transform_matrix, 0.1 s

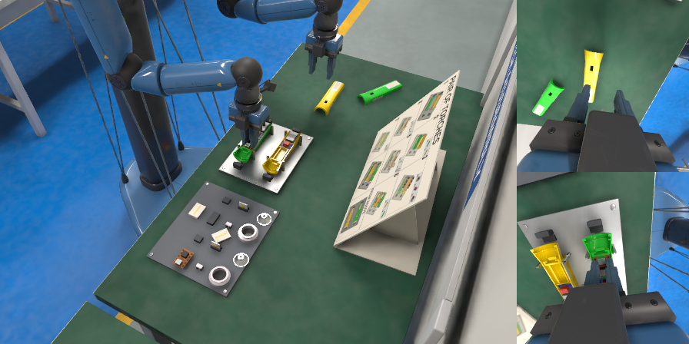R 412 -86 48, 0 0 -100, -100 -8 0, 14. L 455 224 101, 0 0 -100, -100 -9 0, 46. Base. Camera 943 -802 940, -38 54 -75, 83 56 -2
right matrix: 0.083 -0.997 0.001 0.412 -0.997 -0.083 0.000 -0.086 0.000 -0.001 -1.000 0.048; gripper: 0.014
left matrix: 0.089 -0.996 -0.002 0.455 -0.996 -0.089 -0.001 0.224 0.001 0.003 -1.000 0.101; gripper: 0.046
base: 0.000 0.000 0.000

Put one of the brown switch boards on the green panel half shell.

right matrix: 0.084 -0.996 0.001 0.411 -0.996 -0.084 -0.002 -0.086 0.002 -0.001 -1.000 0.048; gripper: 0.023
left matrix: 0.088 -0.996 -0.003 0.455 -0.996 -0.088 -0.002 0.223 0.002 0.003 -1.000 0.101
